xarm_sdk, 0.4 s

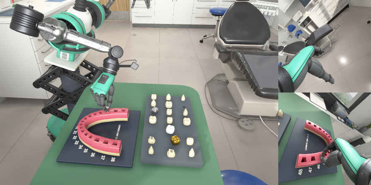R 375 -540 77, 0 -1 -100, -41 -91 1, 3, tips 14 33 124, 17 57 126, 7 45 63, -10 42 56, -22 41 51. L 408 435 279, 0 0 -100, -100 0 0, 96, tips 15 12 123, 21 -106 124, 4 -106 125, -13 -107 122, -28 -104 102. Base. Camera 584 -1186 584, -10 83 -55, 99 11 -1
right.set_servo_cartesian([375.1, -540.4, 77.2, 179.5, -0.4, -24.1])
right.set_gripper_position(28)
right.move_thumb(14.4, 33.1, 124.1)
right.move_index(16.7, 57.1, 125.5)
right.move_middle(6.8, 45.5, 62.7)
right.move_ring(-10.1, 42.4, 56.1)
right.move_little(-21.7, 41.4, 51.1)
left.set_servo_cartesian([407.8, 434.7, 279.1, -179.8, -0.1, -89.9])
left.set_gripper_position(850)
left.move_thumb(15.0, 12.0, 123.1)
left.move_index(21.1, -105.7, 124.2)
left.move_middle(4.0, -106.2, 125.3)
left.move_ring(-12.5, -106.9, 121.5)
left.move_little(-28.1, -104.4, 102.2)
base.move(0.0, 0.0, 0.0)

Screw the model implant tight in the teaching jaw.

right.set_servo_cartesian([374.8, -539.9, 76.7, 179.5, 0.3, -44.6])
right.set_gripper_position(0)
right.move_thumb(20.5, 49.1, 118.1)
right.move_index(18.8, 40.8, 118.6)
right.move_middle(6.8, 44.6, 63.5)
right.move_ring(-10.5, 42.0, 56.6)
right.move_little(-21.3, 41.4, 51.1)
left.set_servo_cartesian([408.2, 435.0, 278.3, -179.8, -0.1, -90.0])
